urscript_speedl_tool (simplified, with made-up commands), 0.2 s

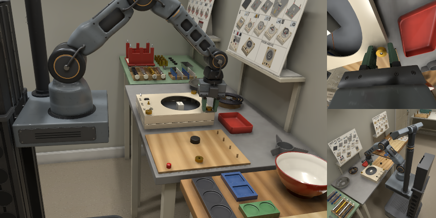R 194 428 1028, -1 100 0, 100 1 1, 31. Base. Camera 501, 2 40 92, 100 -5 0

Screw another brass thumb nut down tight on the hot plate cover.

speedl(in_tool([0.000, 0.000, 0.000, 0.01, -0.01, -1.55]), a=5)
rq_move(255)
set_base([0.000, 0.000, 0.00])
